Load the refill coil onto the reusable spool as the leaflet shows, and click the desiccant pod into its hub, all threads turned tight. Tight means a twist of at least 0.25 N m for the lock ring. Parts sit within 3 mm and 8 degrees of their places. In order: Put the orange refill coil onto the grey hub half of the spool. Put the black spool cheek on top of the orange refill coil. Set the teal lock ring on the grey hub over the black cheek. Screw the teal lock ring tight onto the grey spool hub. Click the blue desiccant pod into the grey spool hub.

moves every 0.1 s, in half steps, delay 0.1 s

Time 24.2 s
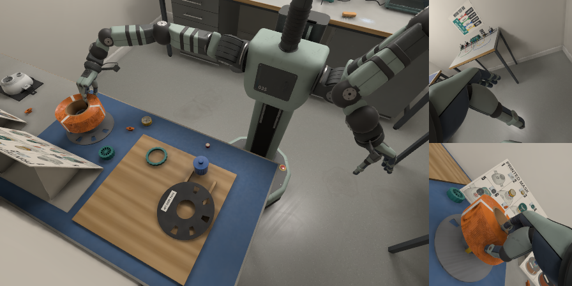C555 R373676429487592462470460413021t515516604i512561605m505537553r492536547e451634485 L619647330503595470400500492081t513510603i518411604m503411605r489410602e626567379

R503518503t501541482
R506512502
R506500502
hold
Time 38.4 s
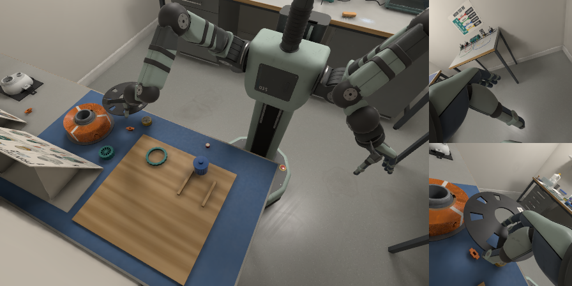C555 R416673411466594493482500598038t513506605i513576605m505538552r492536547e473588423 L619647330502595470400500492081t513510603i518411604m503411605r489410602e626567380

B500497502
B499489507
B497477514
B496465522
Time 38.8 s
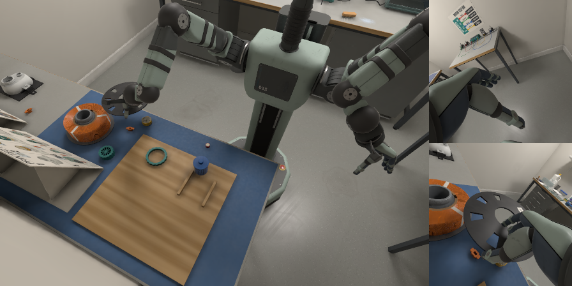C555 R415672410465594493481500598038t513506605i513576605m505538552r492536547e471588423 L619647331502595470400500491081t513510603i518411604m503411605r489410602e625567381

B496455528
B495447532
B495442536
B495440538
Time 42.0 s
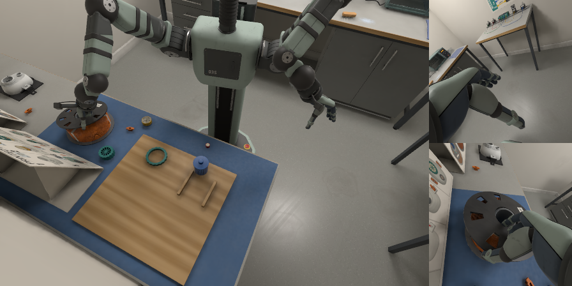C555 R375677397475590465459523588038t513507605i513576605m505538552r492536547e417587436 L593647376511595472406500465081t513510603i518411604m503411605r489410602e586567425

hold
hold
R504498501
hold
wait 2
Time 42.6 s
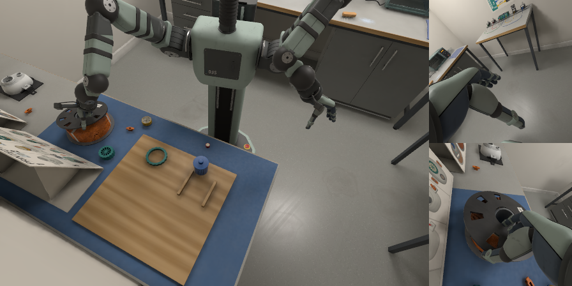C555 R376677397476590465459523588038t513507605i513576605m505538552r492536547e417587436 L593647376511595472406500465081t513510603i518411604m503411605r489410602e586567425

Rt500511499i500488500
Rt500501500i500500501
Rt500499500i500501500
hold
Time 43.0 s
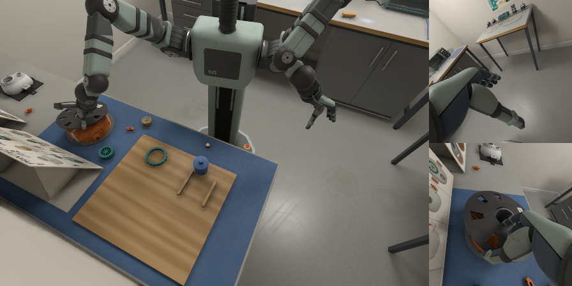C555 R376677397476590465459523588040t513505605i512578606m505538552r492536547e417587436 L593647376511595472407500465081t513510603i518411604m503411605r489410602e586567425

Rt500499500i500499500
Rt500499500i501500500
Rt500495500i500504500
Rt500492500i500506500m500499504r500499504
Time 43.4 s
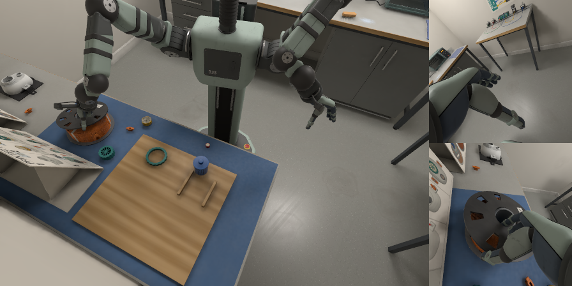C555 R376677397475591465459523588043t513504605i513579605m505538552r492536547e417587436 L593647376511595472407500465081t513510603i518411604m503411605r489410602e586567425

Rm500498506
Ri500501500m500500506r500499504
Ri500498500m500500505r500499505
Rm500500504
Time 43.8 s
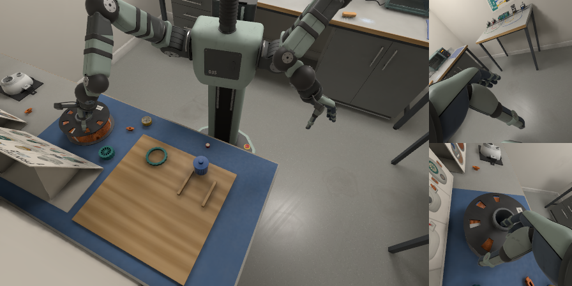C555 R376677397475591465459523588052t513496605i513584605m505537558r492535551e417587436 L593647376511595472407500465081t513510603i518411604m503411605r489410602e586567425

Ri500499500m500499503r500499504
hold
R501492503m500500501
R501484503498500499500
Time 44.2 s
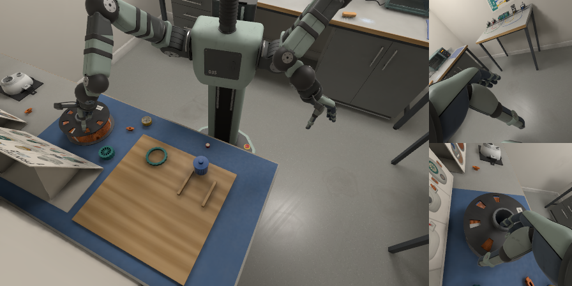C555 R376677397475591465459523588051t513496605i513583605m505536562r492534555e417587436 L593647376511595472407500465081t513510603i518411604m503411605r489410602e586567425

R501472503
R501460503
R502464501
R502482501
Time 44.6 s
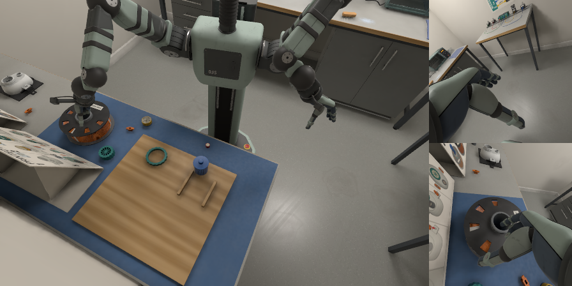C555 R376671397476590464459524588051t513496605i513583605m505537562r492534556e419584438 L593647376511595472407500465081t513510603i518411604m503411605r489410602e586567425

hold
hold
hold
R501498503
hold
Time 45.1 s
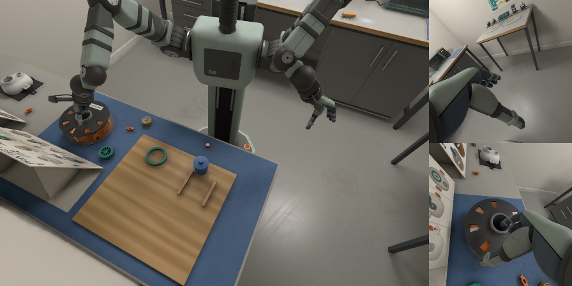C555 R376670397476590465459523588051t513496605i513583605m505537562r492534556e420583438 L593647376511595472407500465081t513510603i518411604m503411605r489410602e586567425

R501498504
hold
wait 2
Rt500499500i500502500m500500501
Rt500493498i501509497m499503510r500500505
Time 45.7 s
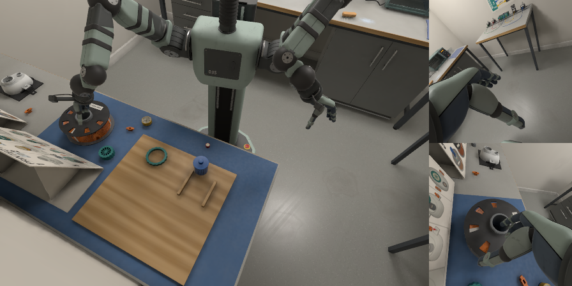C555 R376670397476590465459523588051t513496605i513583605m505537562r492534556e419583439 L593647376511595472406500465081t513510603i518411604m503411605r489410602e586567425

Rt499483493i503518491m498523530r498508525
Rt498478488i504521488m498555533r497540541
Rt499480487i504519487m499568519r496569530
Rt500487489i503512490m500552502r497567510
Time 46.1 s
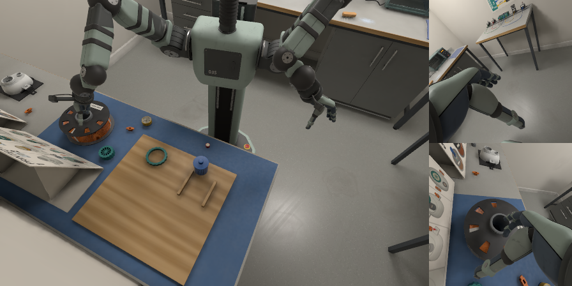C555 R376670397476590465459523588081t512478597i516601597m503568597r489550590e419583439 L593647376511595472406500465081t513510603i518411604m503411605r489410602e586567425

Rt501494494m500526494r502545492
Rm500511495
Rr502508495
R513500498502486501500t500503504i500497503m500498503r500497503
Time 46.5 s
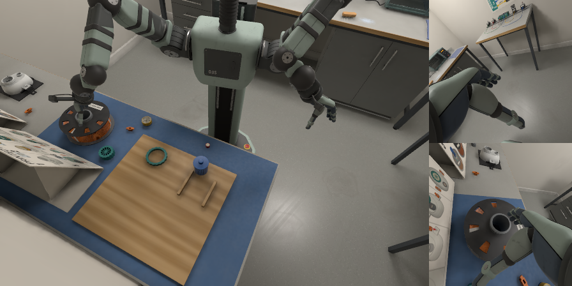C555 R376670397476590465459523588081t513469589i518609590m503608592r489608589e419583439 L593647376511595472406500465081t513510603i518411604m503411605r489410602e586567425

R533500490506460500500t500507506i500494506m500492507r500492507
R548500484510444501500t500510508i500490508m500488509r500489509
R554500484510440501500t500510507i500489508m500495504r500495504
R554500483510440501500i500494504m500495503r500495503
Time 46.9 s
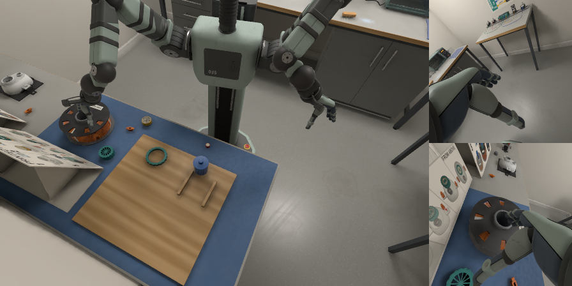C555 R383670394486592464433518572081t512476596i518603596m503601599r490601596e422580440 L593647376511595472407500465081t513510603i518411604m503411605r489410602e586567425

R553502482510440501500i500497502m500499501r500497502
R553502482511440499500t500498498i500498501m500496502
R553502482510440501500t500494496i500499501m500499501
R552502484509440503500t500498499i500498501m500498501
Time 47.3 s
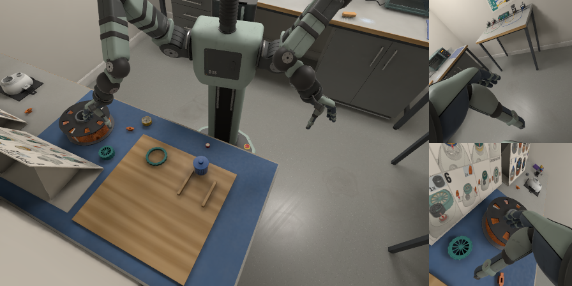C555 R396671390501595469408513536081t513481598i518597599m503598601r490598598e425576443 L593647376511595472407500465081t513510603i518411604m503411605r489410602e586567425

R553500482508440503500t500503502i500501500
R553500482508440503500t500508504i500496502m500497501
R553502482509440503500t500501500i500499500m500499500e495498509
R553502482507440504500t500501500
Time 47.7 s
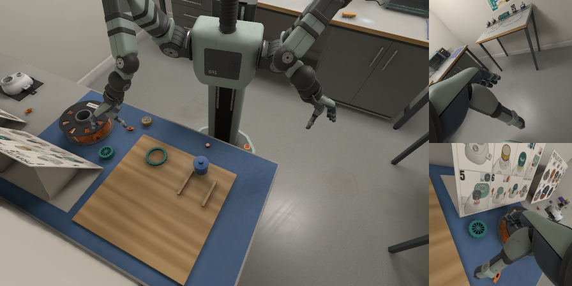C555 R406671387510597477401510497081t513481599i518597600m503596601r490597598e427574445 L593647376511595472407500465081t513510603i518411604m503411605r489410602e586567425

R554502483504440506500m500501500
R554502483504440508500t501500501i500501500m500501500
R555502481506440508500t500500501
R557502481504440508500
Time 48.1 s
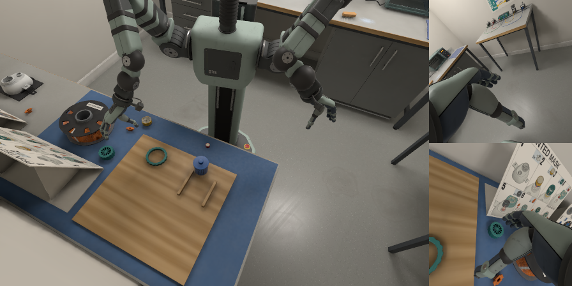C555 R420672382513598489415505448081t513482599i518596600m503597602r490597598e426574447 L593647376511595472406500465081t513510603i518411604m503411605r489410602e586567425

R556502483502438507500t500501500
R554502483501438509500
R554502484501440511500
R556504483501440509500
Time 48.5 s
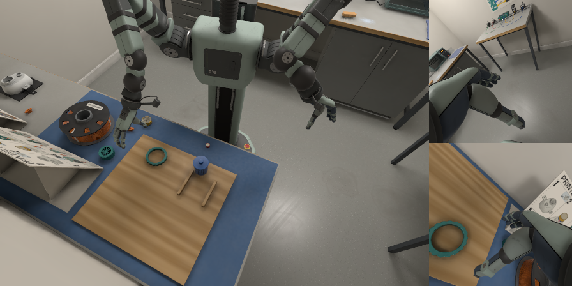C555 R432673377509599496447502415081t513483600i518596600m503597602r490597598e425575447 L593647376511595472406500465081t513510603i518411604m503411605r489410602e586567425

R556504483501440509500
R554502483501440511500
R554502483501440511500
R542500489500454506500
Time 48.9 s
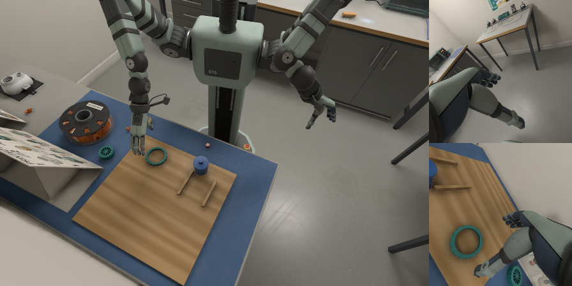C555 R444674373502600500490500401081t513483600i518596600m503597602r490597598e423577445 L593647376511595472406500465081t513510603i518411604m503411605r489410602e586567425

R520500496499478502500
R504500501500494500500
R499498502
hold
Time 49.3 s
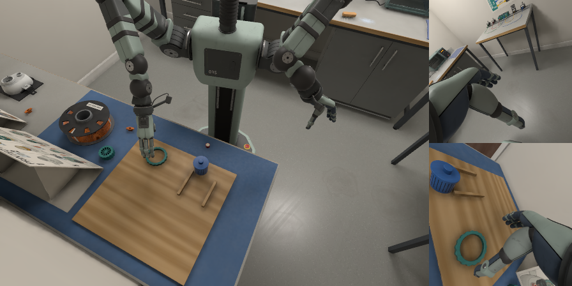C555 R448674372500600500506500400081t513483600i518596600m503597602r490597598e422578443 L593647376511595472406500465081t513510603i518411604m503411605r489410602e586567425

R499516502e492512487
R499546502e488528468
R497568503
R495574503
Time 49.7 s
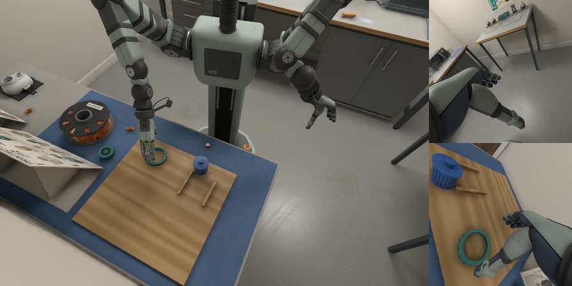C555 R448681372500600500506500400081t513483600i518596600m503597602r490597598e421581440 L593647376511595472406500465081t513510603i518411604m503411605r489410602e586567425

R497566501
R499550502
R501536504
R501526504
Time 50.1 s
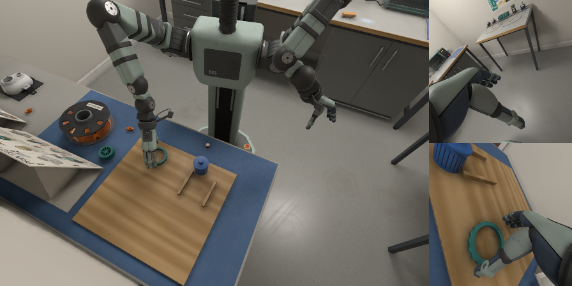C555 R447694372500600500506500400081t513483600i518596600m503597602r490597598e419589431 L593647376511595472406500465081t513510603i518411604m503411605r489410602e586567425

R501516503
R500506500
hold
hold
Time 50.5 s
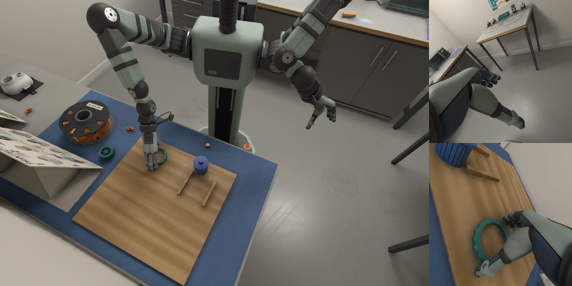C555 R447697372500600500506500400081t513483600i518596600m503597602r490597598e418592429 L593647376511595472406500465081t513510603i518411604m503411605r489410602e586567425

hold
Rt500503501i500496502m500496502r500495502
Rt500506504i500493504m500493504r500492504
Rt500509504i500490504m500490503r500489504
Rt500509504i500489503m500489502r500489502
Rt500506502i500496502m500495501r500496501
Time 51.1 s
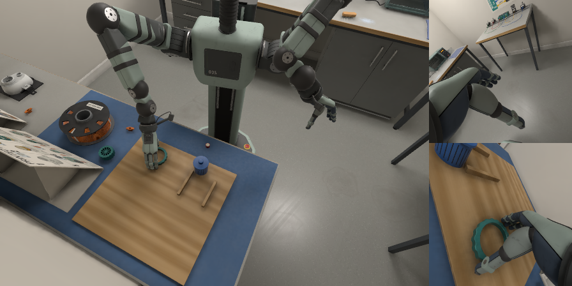C555 R447697372500600500506500400081t513487602i518590604m503591605r490590602e418592429 L593647376511595472406500465081t513510603i518411604m503411605r489410602e586567425

Rt500498499m500496500r500496500
Rt500505501i500493501r500496500
Rt500520503i500484502m500493500r500494500
Rt501536503i499478502m500490501
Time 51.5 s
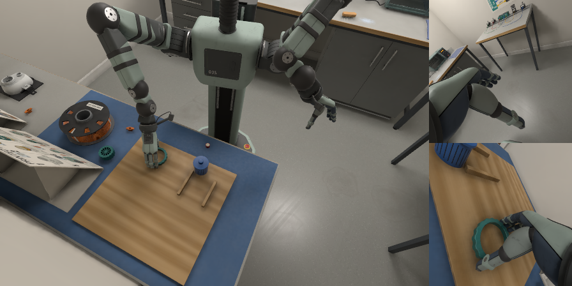C555 R447697372500600500506500400081t513490603i518585605m503585605r490583602e418592429 L593647376511595472406500465081t513510603i518411604m503411605r489410602e586567425

hold
R501486503t501531503i499481500m500490500r500498500
R499466502t500526503i499482501r500497500
R500440500t500525503
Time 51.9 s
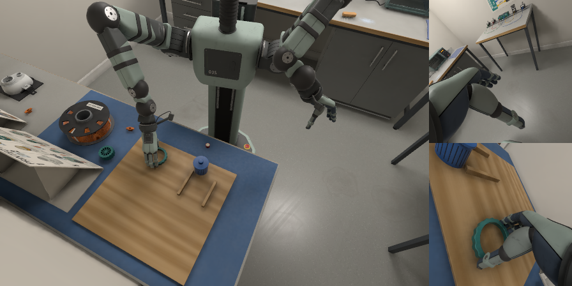C555 R447696372500600500506500400079t513492604i518583605m503584605r490580602e418591430 L593647376511595472406500465081t513510603i518411604m503411605r489410602e586567425

R501416503t500524503i500485501m501492500
R490412509500492500500t500521503i500487501m501494500
R470422519500476500500t500519503i500488501
R446446528500460500500t500517503i499490501m500495500e439512591
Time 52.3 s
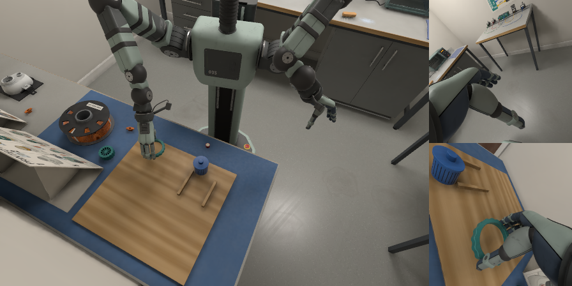C555 R446680373500600500508500400079t513491604i518582605m503583605r490579602e419582441 L593647376511595472407500465081t513510603i518411604m503411605r489410602e586567425

R427474534500446500500t500521503i499488501m500494500
R419494540501438498500t501534503i499481501m500490500r500497500
R418500542500436500500t501536502i499479500m500489500r500496500
R422500543500436500500t500528503i499483501m500492500r500497500
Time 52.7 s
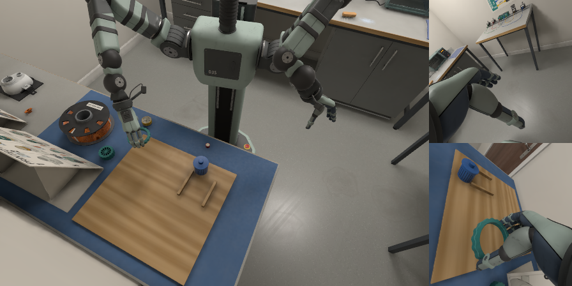C555 R431673380500600500544500410079t513491604i518582605m503583605r490579602e406587460 L593647376511595472406500465081t513510603i518411604m503411605r489410602e586567425

R422498543500436500500t499522503i499486501m501493500
R420498543500436500500t499518503i500489501m501494500r500498500
R420500543500436500500t499514503i500490501m501495500r500499500
R420500543500436500500t499512503i500492501m500496500
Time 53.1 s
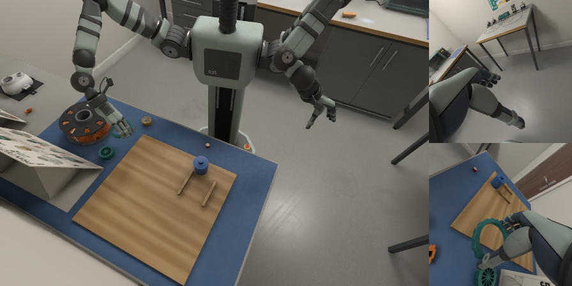C555 R413673389500600499581499442079t513491604i518582605m503583605r489578602e403591464 L593647376511595472407500465081t513510603i518411604m503411605r489410602e586567425

R420498543500436500500t499517503i499490501
R420496543502436501500t500529503i499485501m500493500r501497500
R420498543501436503500t501533503i499483501m501491500
R420498543500436500500t501530503m501492500
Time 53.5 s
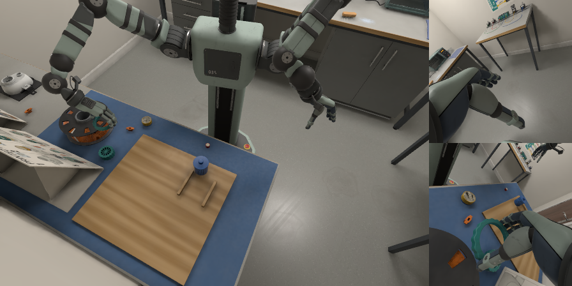C555 R395673398500600500599500487079t512491604i518582605m503583605r489579602e404592454 L593647376511595472406500465081t513510603i518411604m503411605r489410602e586567425

R420498543500436500500t501528503m501491500
R420498543500438500500t500521503i499487501m500493500
R420496543500438500500t500516503i499489501m500495500r500498500
R440496533499452502500t500513503i499491501m500496501r500499500
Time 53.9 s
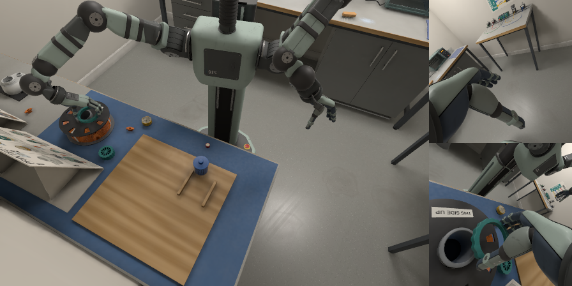C555 R376673408500600500594500535079t513491604i518582605m503582605r490578602e404598442 L593647376511595472406500465081t513510603i518411604m503411605r489410602e586567425

R473498516499476502500t500511502i500493501m501497500
Rt500521504i500489502m501495501r500498500
Rt501533503i499482501m501491500r500497500
Rt501540502i499478501m500489500r500496500
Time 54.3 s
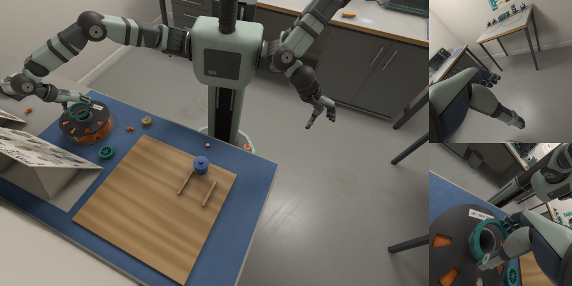C555 R368673412500600499583500555080t513490603i518582605m503583605r490578602e404602438 L593647376511595472406500465081t513510603i518411604m503411605r489410602e586567425

Rt501541501i499476500m500488500r500495501
Rt500532503i499480501m500490500
R504500501t500484497i500514499m500507500r500507500
Rt499471498
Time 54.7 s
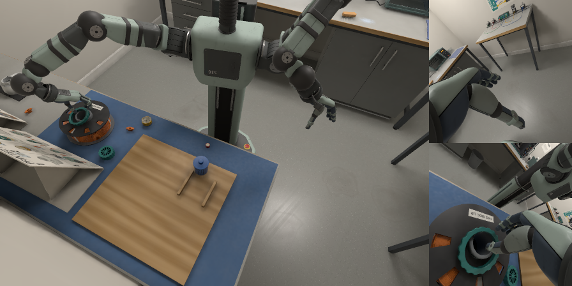C555 R368673412500600500584500555030t513525606i517562606m503572605r490574603e404602438 L593647376511595472407500465081t513510603i518411604m503411605r489410602e586567425

hold
hold
hold
R500498500504524499500t500497500i500503500m500502500r500503500
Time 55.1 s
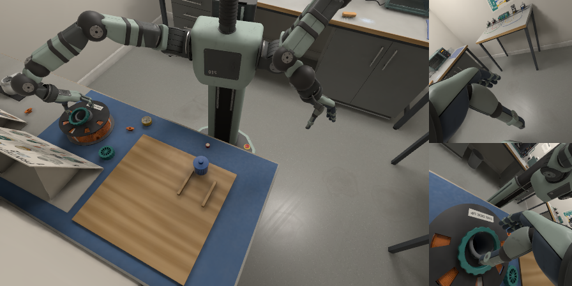C555 R368673412500600500584500555073t512497605i517582605m503582605r490582602e404602438 L593647376511595472407500465081t513510603i518411604m503411605r489410602e586567425

R497498497509550499500t500495499i500506499m500506500r500506500
R495500496509558499500t500492498i500508498m500509499r500509499
R495500496509558499500t500490496i500509496m500511497r500510497
R497498495509556499500t500490496i500509496m500509496r500509496
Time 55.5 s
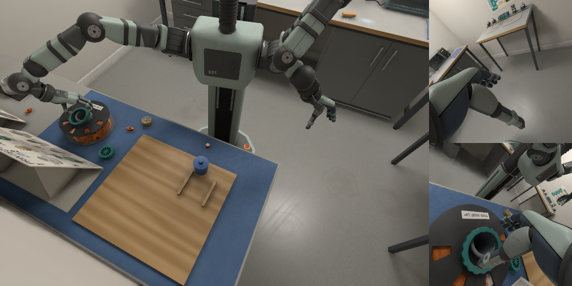C555 R367673411501600504596497528081t512492604i517587604m503587605r490588602e400606442 L593647376511595472406500465081t513510603i518411604m503411605r489410602e586567425

R497498495509556499500m500506497
R497498497509558499500
R497498497509558499500
R497500497509556499500
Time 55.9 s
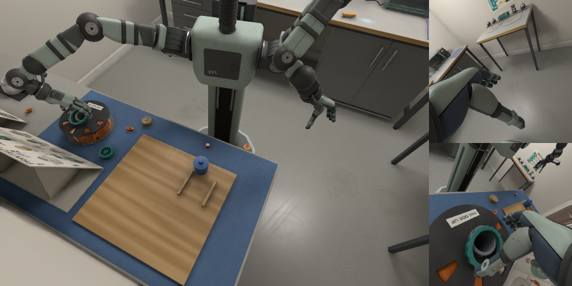C555 R366673410506599510599495484081t512483600i517596601m503596601r489597598e397608448 L593647376511595472406500465081t513510603i518411604m503411605r489410602e586567425

R497500497509556499500
R495498496509558499500
R497498497509558499500
R497500497509556499500
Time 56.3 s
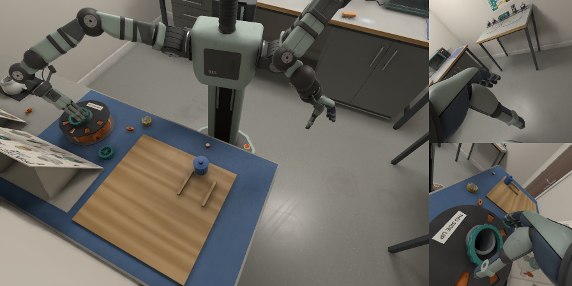C555 R365674409513598513582497442081t512482600i517596601m503597601r489597598e395608456 L593647376511595472406500465081t513510603i518411604m503411605r489410602e586567425

R498506499509552499500
R501516503506534500500
R505524504502512501500
R507524504500502500500
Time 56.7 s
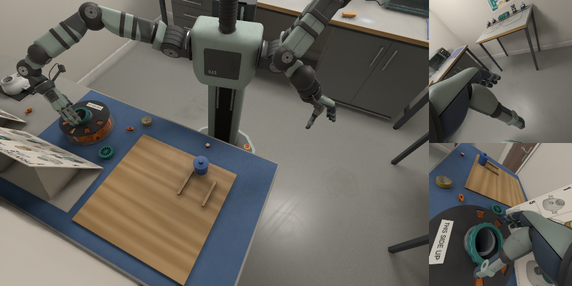C555 R364675409519597513555500417081t512482600i517596601m503597601r489597598e393607464 L593647376511595472407500465081t513510603i518411604m503411605r489410602e586567425

R509522505
R507512504
hold
hold
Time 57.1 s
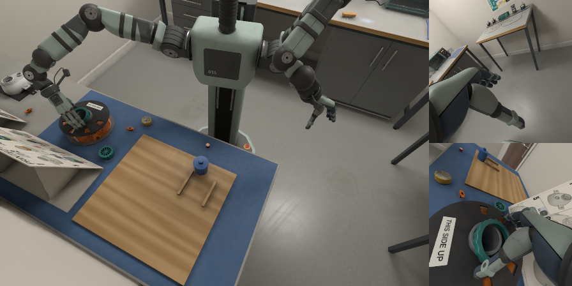C555 R365680409519597513555500416081t512482600i517596601m503597601r489597598e393609466 L593647376511595472406500465081t513510603i518411604m503411605r489410602e586567425

R502498501
hold
hold
R501498503t500505502i500496502m500498501r500499501
R499498502t500509504i500493504m500495503r500495503
